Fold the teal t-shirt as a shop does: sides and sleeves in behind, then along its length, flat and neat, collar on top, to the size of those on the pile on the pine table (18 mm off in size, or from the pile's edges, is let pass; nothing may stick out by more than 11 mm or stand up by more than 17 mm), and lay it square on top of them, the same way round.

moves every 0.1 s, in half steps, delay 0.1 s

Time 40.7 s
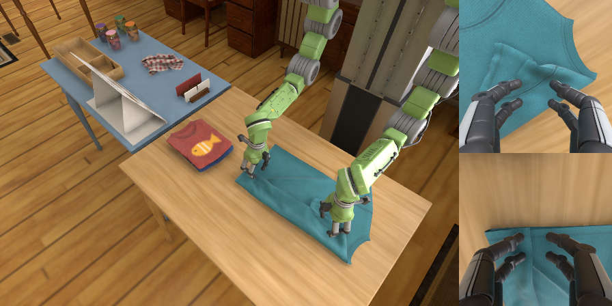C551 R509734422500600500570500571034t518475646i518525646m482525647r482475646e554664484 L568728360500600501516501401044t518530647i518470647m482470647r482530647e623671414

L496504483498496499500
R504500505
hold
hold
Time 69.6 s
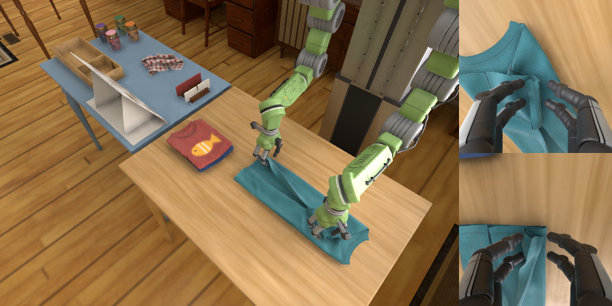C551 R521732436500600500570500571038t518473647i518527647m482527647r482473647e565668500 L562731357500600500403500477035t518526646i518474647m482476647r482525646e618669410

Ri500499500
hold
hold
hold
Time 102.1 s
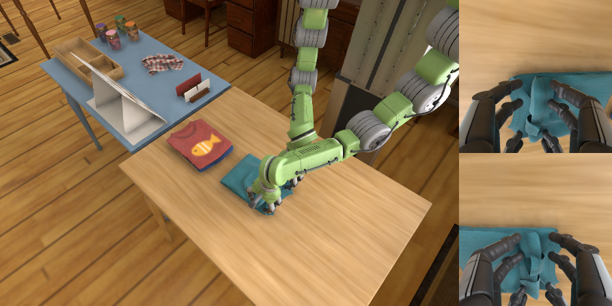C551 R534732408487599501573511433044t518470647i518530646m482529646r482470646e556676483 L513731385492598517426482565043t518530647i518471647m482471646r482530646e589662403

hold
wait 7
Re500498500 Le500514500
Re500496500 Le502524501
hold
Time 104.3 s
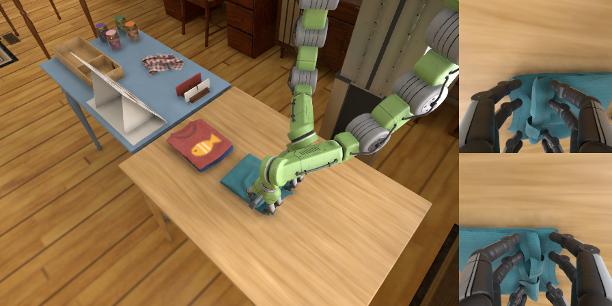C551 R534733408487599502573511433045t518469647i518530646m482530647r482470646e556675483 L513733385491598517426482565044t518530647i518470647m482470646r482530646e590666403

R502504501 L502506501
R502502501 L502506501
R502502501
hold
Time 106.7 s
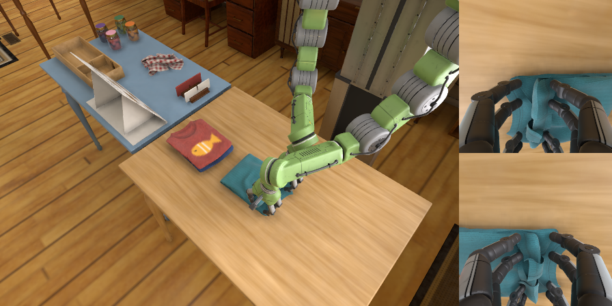C551 R534735408486599503573512433045t518469646i518530646m482530647r482470646e556675482 L513735385490598517426482565044t518530647i518470646m482470646r482530646e590666404

Rt500503500i500494499m500494499r500506499
Rt500507499i500488498m500488498r500512498
Rt500509498i500486497m500486497r500514497
Rt500506499i500492498m500492498r500508498 Li500499500
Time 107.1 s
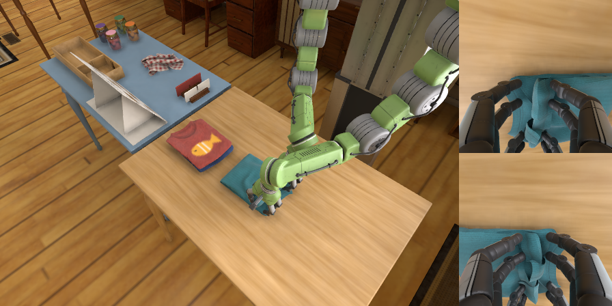C551 R534735408486599503573512433029t518475645i518520645m482520645r482479645e556675482 L513735385490598517426482565044t518530647i518470646m482470646r482530647e590666404

Rt500503500i500498500m500497500r500503500
Rt500501501i500501501m500501501r500500501 Li500499501
hold
Ri500501501m500501501r500499501
Ri500502501m500502501
Rr500498501 Li500499500
Rt500500501i500501501
Ri500501501
Lr500499500
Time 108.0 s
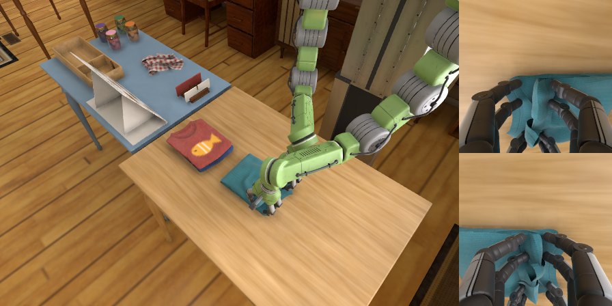C551 R534735408486599503573512433027t518477647i518520646m482519646r482480646e556675482 L513735385490598517426482565044t518530647i518470647m482470646r482530647e590666404

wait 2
R502488501498500499500e499488502 L502490501e498486499
R502476501497500498500t500497500i500504500m500505501r500495501 L502480501
R501472503495500497500t500493500i500509500m500510501r500490501 L501478503
R501478506496500495500t500491500i500511501m500511501r500489501 L500484507
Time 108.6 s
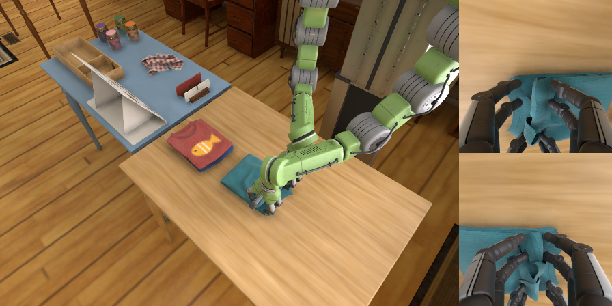C551 R534732408487599501573511433031t518475647i518523646m482522646r482477646e556674483 L513732385490598516426482565045t518530647i518469647m482470646r482530647e590664404

R500486507496500495500i500508500m500508500r500492500 L497488508i500501500r500501500
R498496506498500496500 L497496505
R498504503 L498502503
R499508502 L499506502
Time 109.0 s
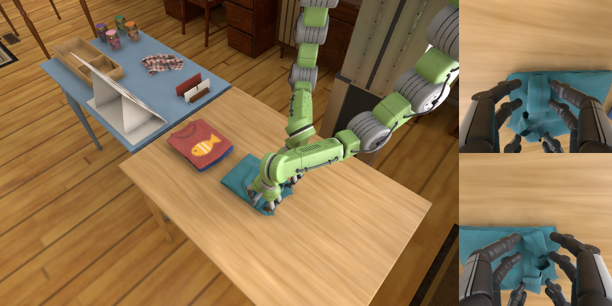C551 R534729409490599499574507433048t518468647i518532647m482531647r482468647e556674485 L512731386490598516426482565045t518530647i518470647m482470646r482530647e590664404

R502508501 L502506501
R502506501 L502504501
L502502501
hold
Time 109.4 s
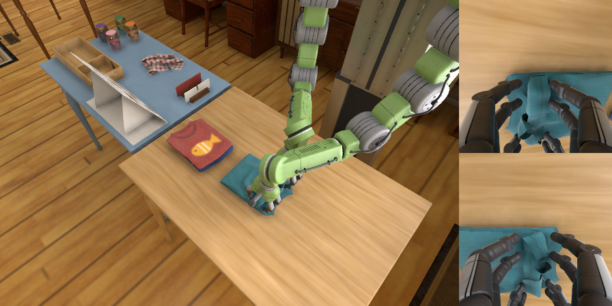C551 R533731409490599499574507433048t518468647i518532646m482532647r482468647e556674485 L512732387490598516426482565044t518530647i518470647m482470646r482530647e590664404

R502500501
hold
hold
Le498506499
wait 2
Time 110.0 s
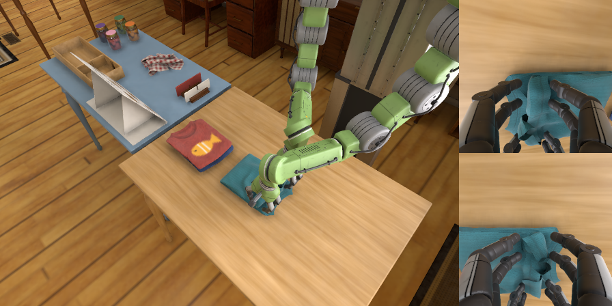C551 R533731409490599499574507433048t518468647i518532646m482532647r482468647e556674485 L512732387490598516426482565044t518530647i518470647m482470646r482530647e590665404

hold
L502500501
hold
R498502499 L502500501
R496504495 L502502501
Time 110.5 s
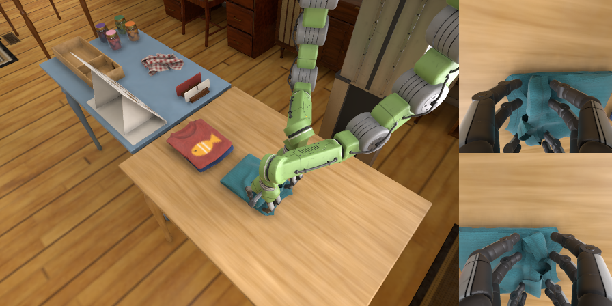C551 R533731409490599499574507433048t518468647i518532646m482532647r482468647e556675485 L512732387490598516426482565044t518530647i518470647m482470646r482530647e590665404

R501504491 L507502497
R509502489 L510502492
R514502490 L514500490
R514500490 L514500490
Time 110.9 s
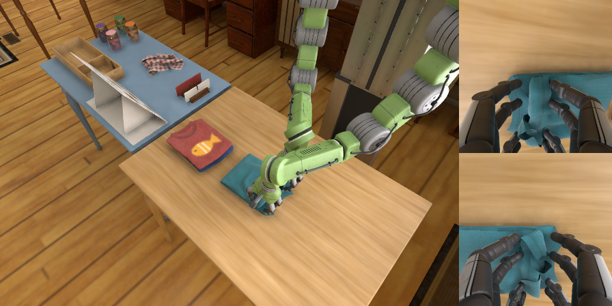C551 R534732407490599499574507433049t518468647i518532646m482532647r482468647e556675483 L513733385490598516426482565044t518530647i518470647m482470646r482531647e591666404

R515498491 L515500491
R515498491 L515500491
R515500491 L514500490
R514500490 L514498490
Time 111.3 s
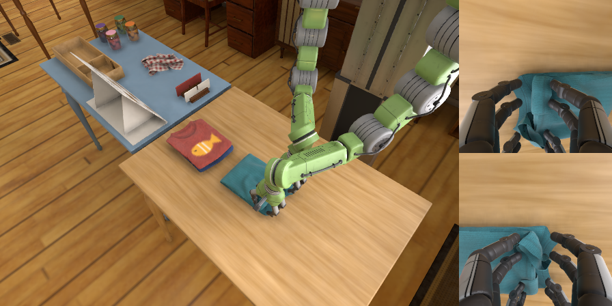C551 R537732404489599499574507433049t518468647i518532646m482532647r482468647e556675481 L516733383490598516426482565044t518530647i518470647m482470646r482531647e593666403

R515500491 L514500490
R515498491 L514500490
R514498492 L514500490
R514498492 L514498490
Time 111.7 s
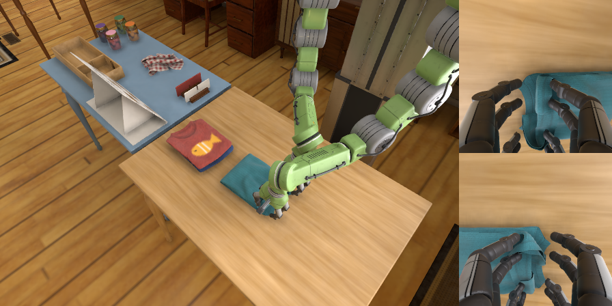C551 R540732402490599499574507433049t518468647i518532646m482532647r482468647e556675480 L518733381490598517426482565044t518530647i518470647m482470646r482531647e594667403

R515500491 L514498490
R514500490 L513500491
R514500490 L513500491
R515500491 L513500491
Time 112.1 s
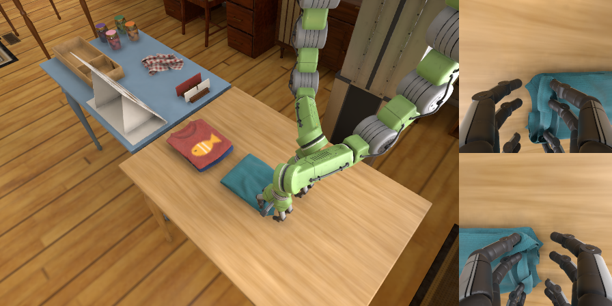C551 R542732400490599499574507433049t518468647i518532646m482532647r482468647e556674478 L521733378490598516426482565044t518530647i518470647m482470646r482531647e596667403

L509500494
R504498500
R502498501 L502498501
hold
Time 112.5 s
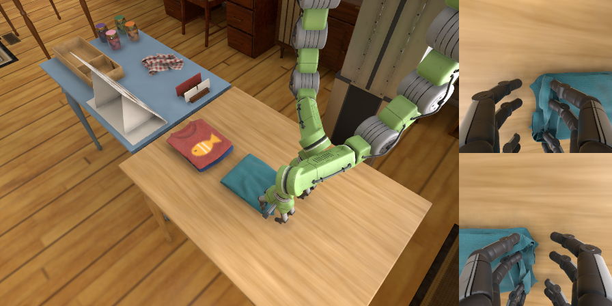C551 R544732399490599499574507433049t518468647i518532646m482532647r482468647e556674477 L522733377490598517426482565044t518530647i518470647m482470646r482531647e597667403

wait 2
R503500499 L506500499
R505500496 L510500495
R507500493 L513500491
R509500494 L513500491
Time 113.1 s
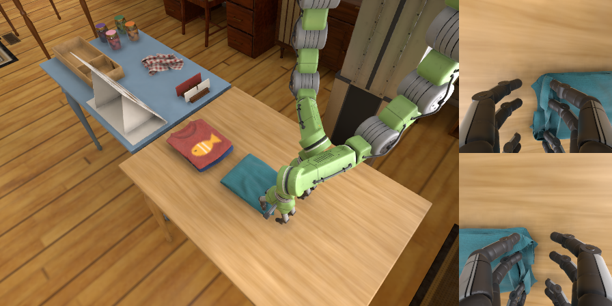C551 R544733399490599499574507433049t518468647i518532646m482532647r482468647e556674476 L523733377490598516426482565044t518530647i518470647m482470646r482531647e597668403

R509500494 L514500492
R507500493 L514500492
R507500493 L513500491
R506500494 L512500493
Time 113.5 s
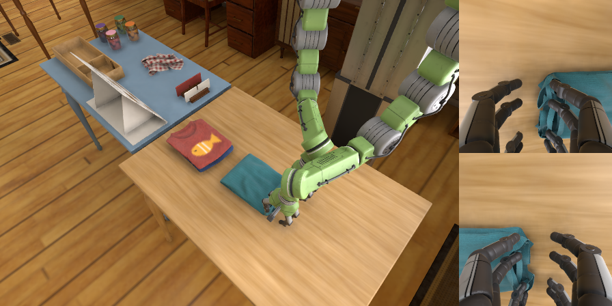C551 R546733397490599499574507433049t518468647i518532646m482532647r482468647e556674474 L526734374490598516426482565044t518530647i518470647m482470646r482531647e599668402

R504500498
L503500499
hold
hold
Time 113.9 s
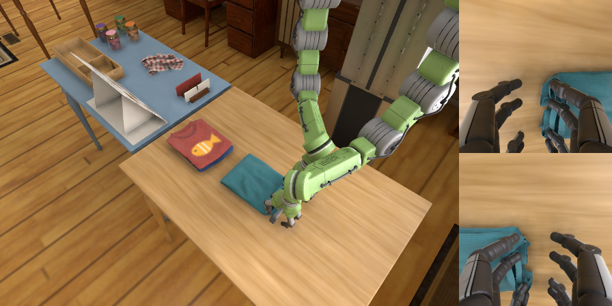C551 R546733396490599499574507433049t518468647i518532646m482532647r482468647e556674474 L527734373490598516426482565044t518530647i518470647m482470646r482531647e600668402

hold
hold
R501498503
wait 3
R501486503 L502486501t500502500i500498500m500498501r500501500
R500474504 L502474501
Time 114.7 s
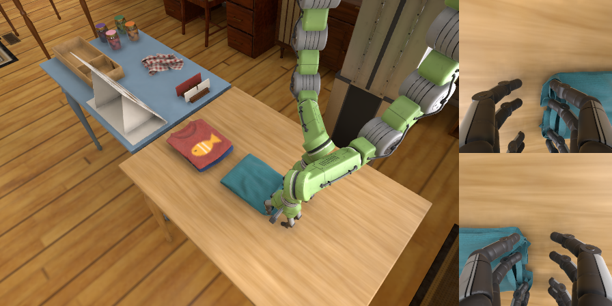C551 R546732396490599499574507433049t518468647i518532646m482532647r482468647e556674474 L527733373490598517426482565045t518531647i518470647m482469646r482531647e600668402

R497476505 L501476503t500501500m500499500
R495486508 L500482504r500501500
R493488507 L497484505499500497500
R492488509498500499500 L494484506
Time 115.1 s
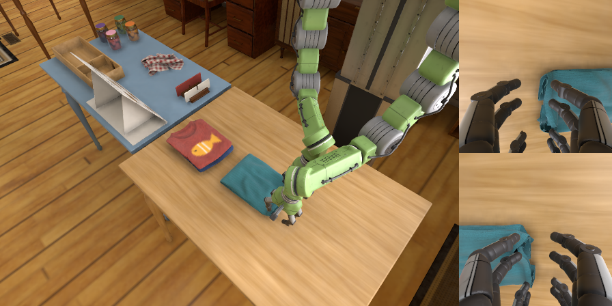C551 R546728397490599499574507433049t518468647i518532646m482532647r482468647e556674475 L527729374490598516426482565047t518532647i518468647m482468647r482531647e600668402

R490488512 L490484508
R487488517 L487486513
R482488517 L482486517498500499500
R481490519 L478488519498500496500
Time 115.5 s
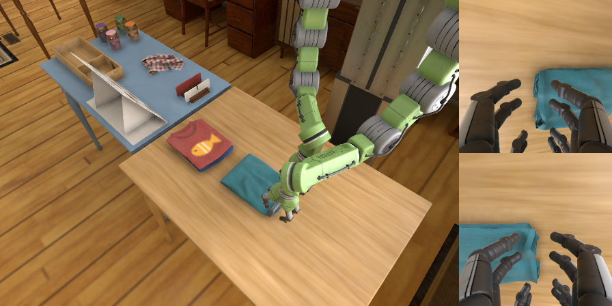C551 R543726400490600498574506433049t518468647i518532646m482532647r482468647e556674477 L525726375491598516426483565048t518532647i518468647m482468646r482532647e598667402

R479492522 L473490523
R478494524500500500500 L471492527
R479494522 L468494527
R479496522 L469496526498500499500
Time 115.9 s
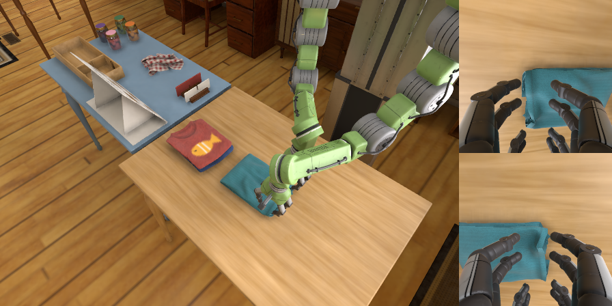C551 R538724404491600497574505433049t518468647i518532646m482532647r482468647e556674481 L519725380493599515426485565048t518532647i518468647m482468646r482532647e594665403

R480498520500500500500 L472496525
R482500517 L476498523
R491500511500500500500 L486498515
L497498505500500500500
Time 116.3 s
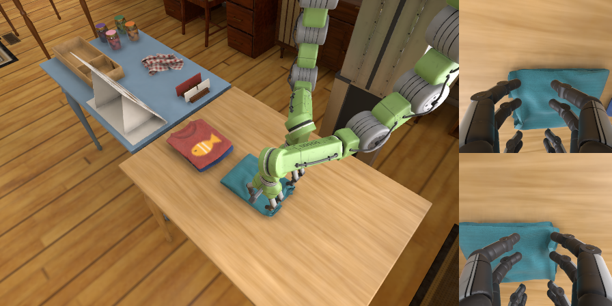C551 R534724408491600497574505433049t518468647i518532646m482532647r482468647e556674484 L513724385494599514426486565048t518532647i518468647m482468646r482532647e589663404

hold
hold
hold
hold
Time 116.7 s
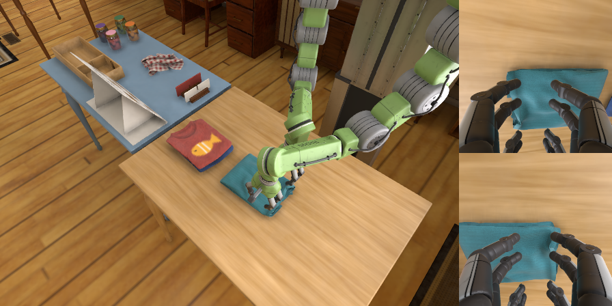C551 R534724408491600497574505433049t518468647i518532646m482532647r482468647e556674484 L513724385494599514426486565048t518532647i518468647m482468646r482532647e588663404

R487498513t500506500i500495500m500494500r500506500 L487498513t500494500i500506500m500505500r500494500
R472498525t500512500i500489500m500489500r500511500 L474498526t500489500i500512500m500511500r500488500
R461500535t500512500i500488500m500488500r500512500 L464498534t500488500i500513500m500512500r500488500
R458500537t500511500i500488500m500488500r500512500 L460498536497500501500t500489500i500512500m500512500r500488500
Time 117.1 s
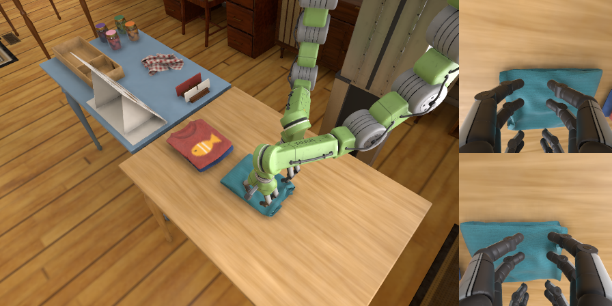C551 R529724412491600497574505433029t518478647i518523647m482523647r482477647e557673487 L508724390495599514426486565028t518522647i518478647m482477647r482522647e585662405

R455500538t500506500i500495500m500495500r500505500 L458498540t500495500i500506500m500505500r500494500
R455504538t500504500i500495500m500496500r500505500 L458500540t500496500i500504500m500505500r500496500
R458506537t500506498i500491497m500491497r500509497 L459504538499500502500t500494498i500509497m500508497r500491497
R459506535t500501500i500498500m500498500r500502500 L460506536t500499500i500501500m500502500r500499500
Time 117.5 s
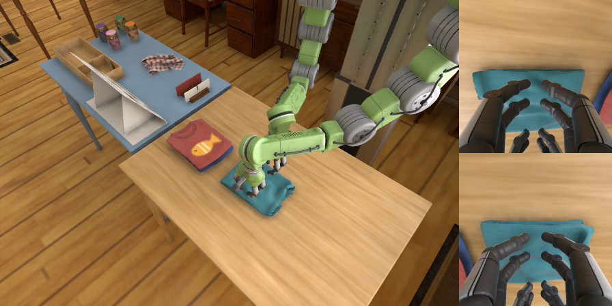C551 R519725420492600497574504433013t518486646i518515646m482515646r482485646e558673490 L499725398495599513426487566012t518514646i518486647m482485646r482514646e577658407

R464508531 L466508535497500501500i500499500
R467512529 L469510530r500503501
R472514525499500502500 L474512526
R477516521 L479512522499500502500
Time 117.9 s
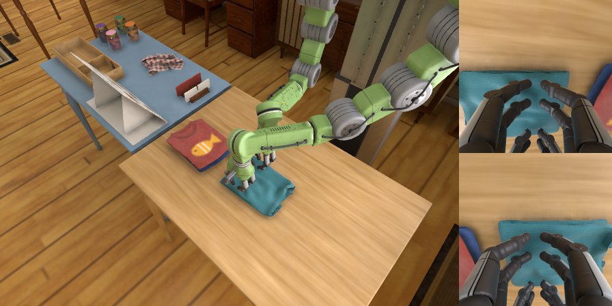C551 R511727426491600497574504433014t518486647i518515646m482515647r482485647e560674492 L491727404495599512426489566013t518515647i518486647m482485646r482515647e570654409

R482516517 L483514515
R487516513 L487516513499500502500
R492516509 L491516511
R494518506 L496516507497500501500
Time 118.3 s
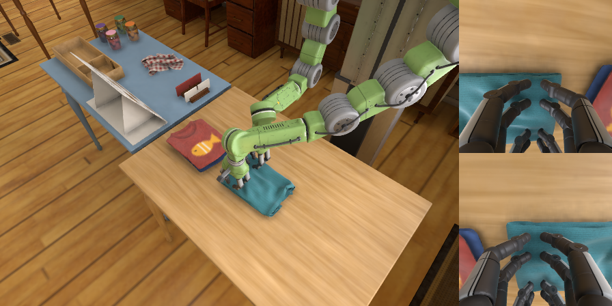C551 R508731429491600497574504433014t518485647i518515646m482515647r482485647e560674492 L488731407495599511426489566013t518515647i518485647m482485646r482515647e566651410

R498516503 L500514504
R499512502 L502514501
R502508501
hold
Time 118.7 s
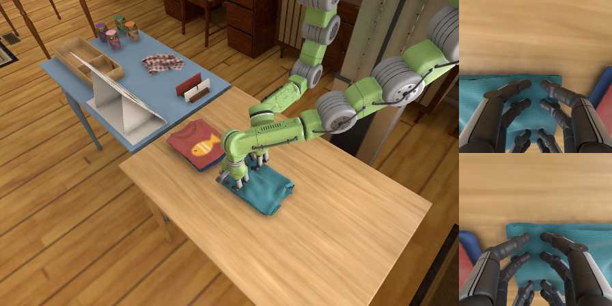C551 R507734430491600497574504433014t518486647i518515646m482515647r482485647e560674492 L487734408495599510426490566013t518515647i518486646m482485646r482515647e564649411

hold
Li500499500
Rt501499500 L502500501
R501500503i500499500 L498500503
R497500505m500501500 L496500507
R496500507 L496500507
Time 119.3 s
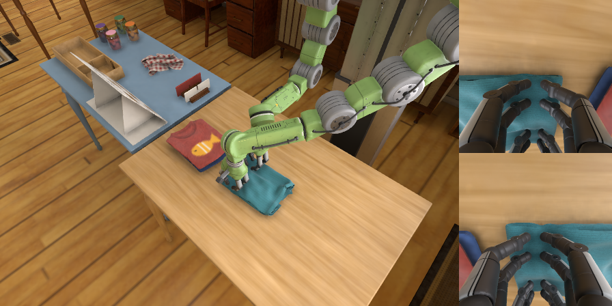C551 R506734430491600496574504433014t519485647i518515646m482515647r482485647e560674492 L487734408495599510426490566014t518515647i518485646m482485646r482515647e563648411

R496500507 L496500507i500499501
R496500507i500500501 L495500508
R496502507 L495500508
R496502507 L495500508
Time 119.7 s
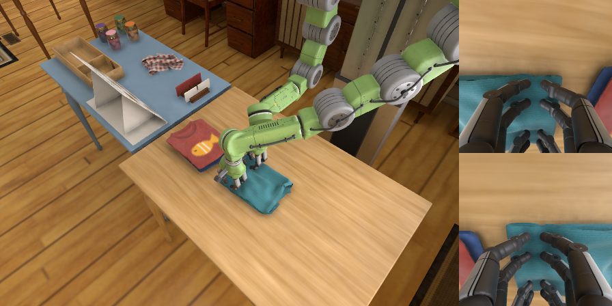C551 R505734431491600496574504433014t519485647i518515647m482515646r482485647e561674492 L486734410495599510426490566014t518515647i518485647m482485647r482515647e561646411

R496500507t499499500 L493500507
R496500507 L494500506
R496500507 L496500507
R497502505i500500499 L496500507
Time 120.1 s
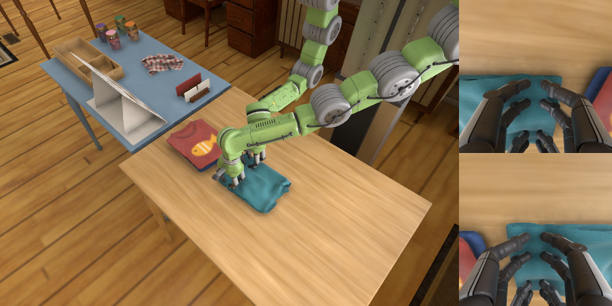C551 R504734432491600496574504433014t518485646i518515647m482515646r482485647e561674492 L484734411495599510426490566014t518515647i518484647m482485647r482515647e559643412

R497500505 L496498507i500500499
R498500503
L501500503
L502500501
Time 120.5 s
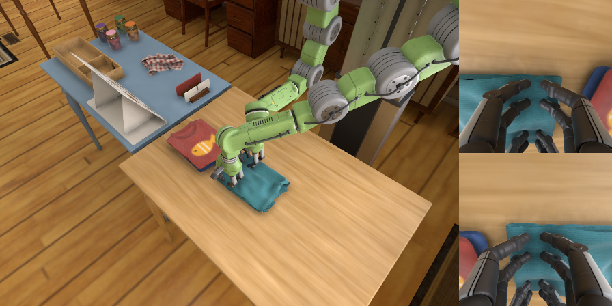C551 R503734433491600496574504433015t518485646i518515646m482515646r482485647e561674492 L483734412495599510426490566014t518515647i518485646m482485647r482515646e556641412

R502500501
Rt501500500 Li500501501
Rm500501501
Rt501499500i500501500m500502501r500498500 Lt501502500i500499501m500499500r500502500
R502498501t500492500i500508501m500509501r500491500 L502496501t501509500i500492500m500492500r500507500
R502494501t500484500i500515500m500516500r500484500 L502492501t500516500i500485500m500485500r500513500
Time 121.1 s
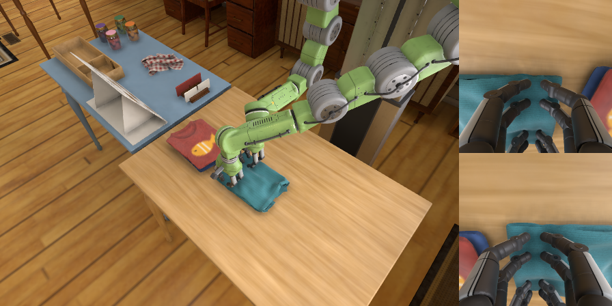C551 R503734433491600496574504433015t519485646i518515646m482515647r482485646e561674492 L483734412495599510426490566014t519515646i518485647m482485647r482515646e556640412

R502490504t500478500i500522500m500523499r500477499 L502488501t500522499i500478499m500478499r500517500
R503488502498500499500i500522499m500522499r500486500 L504486500t500520499i500478499m500478499
R503484502499500497500t500495500i500517499m500515499r500495500 L504484500498502499500t500508500i500491500m500483499r500508500
R503484502499500497500t499500500i500506500m500503500 L504484500t500497500i500501500m500497500
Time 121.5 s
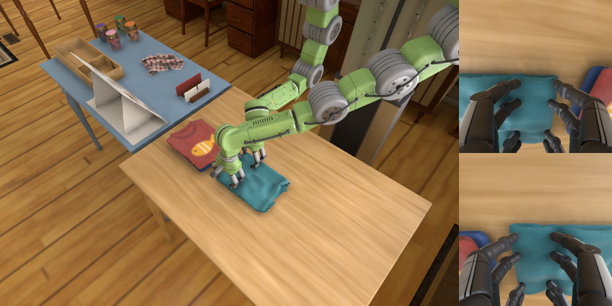C551 R503733434491600496574504433056t519463646i518535646m482536646r482465646e561674492 L482732412495599510426490566057t519538646i518465646m482465646r482530646e558642412

R502484504t500510499i500483498m500482498r500514498 L502482501501500498500t499494501m500505501
R502486504499500497500t500521495i500465492m500466492r500528492 L502484501m500507501
R502486504t500501501i500500501m500500501r500498501 L502484501501500498500t500498500
R502488504t500497502i500505503m500506503r500492503 L504488500t500499500m500503500
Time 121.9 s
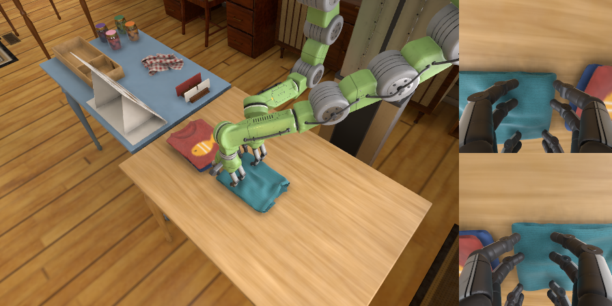C551 R503729434493600496574502433035t519473645i518525644m482524644r482478644e561674492 L482729413496599510426490566054t518535647i518465646m482463646r482534646e558642413

Rt500490503i500514504m500514504r500484504 L502490501
R502496501t500495500
Rr500496500
L504498500
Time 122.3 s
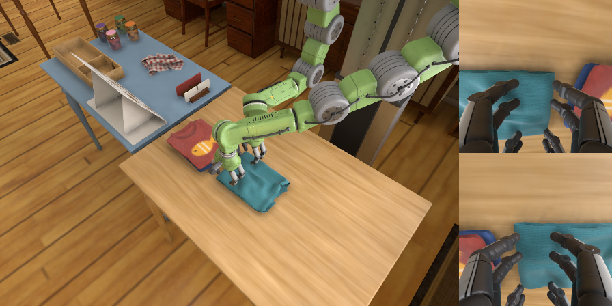C551 R503728435494600496574502433049t519467647i518532647m482532647r482468647e561673492 L482728413497599510426491566053t518534647i518465646m482466646r482534646e558642413

hold
hold
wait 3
R504498498 L506498499
hold
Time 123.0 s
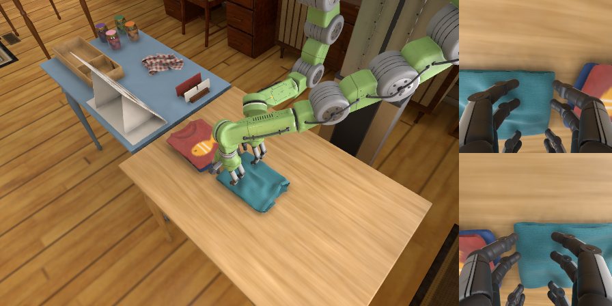C551 R503728435494600496574502433052t519466647i518534647m482533647r482466647e561673492 L482728413497599510426491566053t518534647i518465646m482466646r482534646e558642413

hold
hold
R503500499
R506500499 L506498499 B500499500
R507498497 L508498495 B500497500
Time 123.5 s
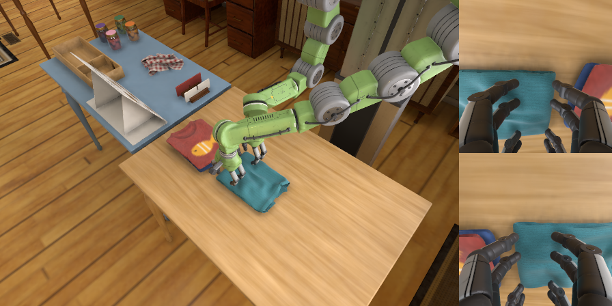C551 R503728435494600496574502433052t519466646i518534647m482533647r482466647e561673492 L483728413497599510426491566053t518534647i518465646m482466646r482534646e559643413

R509498494 L509498494 B500496500
R510498492 L510496492 B500494500
R511500490 L514498490 B500492500
R513500487 L515498488 B500491500
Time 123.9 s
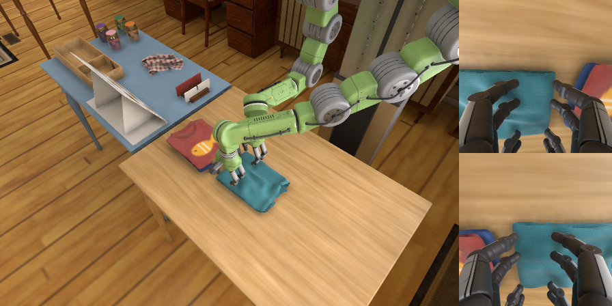C551 R503728435494600496574502433052t519466646i518534647m482533647r482466647e559673494 L483728412497599510426491567052t518534647i518465646m482466646r482534646e559646414

R516500486 L516500486 B499490500
R520498484 L518498483 B499488500
R521498482 L522498481 B500487500
R522498481 L522498481 B500486500
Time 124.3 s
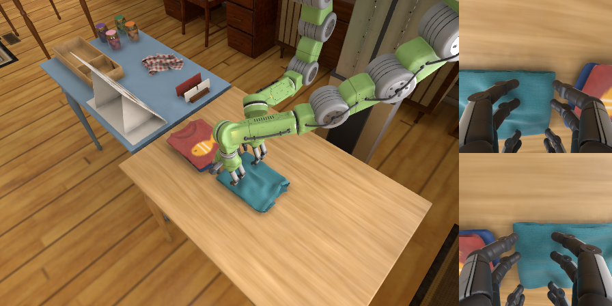C551 R503728435494600496574502433052t519466646i518534647m482533647r482466647e556674497 L483728412497599510426491566052t518534647i518465646m482466646r482534646e560648415

R521500478 L523500479 B499486500
R521500478 L523500479 B499485500
R524498477 L524498477 B500484500
R524496477 L525498476 B500483500
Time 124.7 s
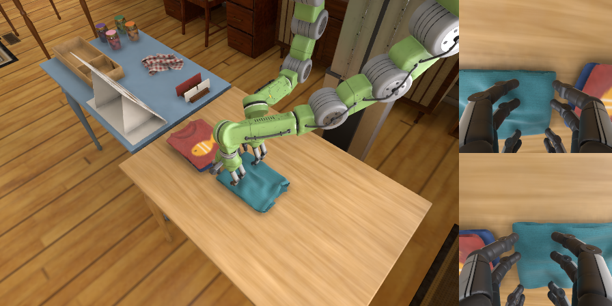C551 R503728434494600496574502433052t519466646i518534647m482533647r482466647e551674500 L483728412497599510426491566052t518534647i518465646m482466646r482534646e560652418

R524498477 L525500476 B499483500
R525500476 L526500478 B499483499
R527498477 L524498477 B499483499
R526498478 L527498477 B500483500
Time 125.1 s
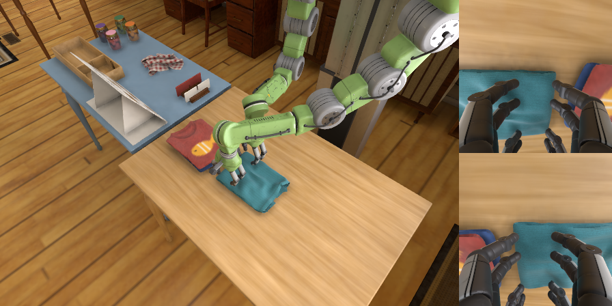C551 R503728435493600496574502433052t519466646i518534647m482533647r482466647e543674505 L482727413496599510426491567052t518534647i518465646m482466646r482534646e560656422

R524498477 L524498477 B500484500
R522500476 L524500477 B499485500
R521500478 L521500478 B499485500
R522498481 L522498481 B500486500
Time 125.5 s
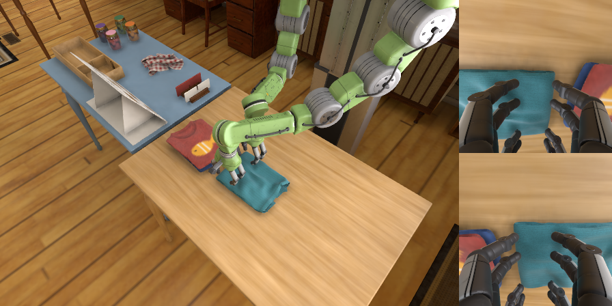C551 R503728435494600496574502433052t519466646i518534647m482533647r482466647e539674507 L482727413497599510426491567052t518534647i518465646m482466646r482534646e559658425

R521498482 L521498482 B500487500
R518500483 L518498483 B499488500
R516500486 L517500485 B499489500
R515498488 L515498488 B500491500
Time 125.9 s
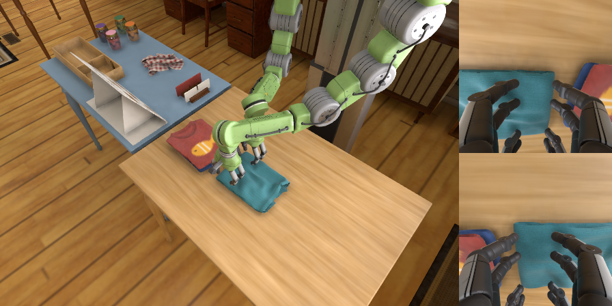C551 R503728435494600496574502433052t519466646i518534647m482533647r482466647e534674509 L482727413497599510426491567052t518534647i518465646m482466646r482534646e559659428

R514498490 L514498490 B500492500
R511498490 L511500490 B500494500
R509498494 L507500493 B500495500
L507498497
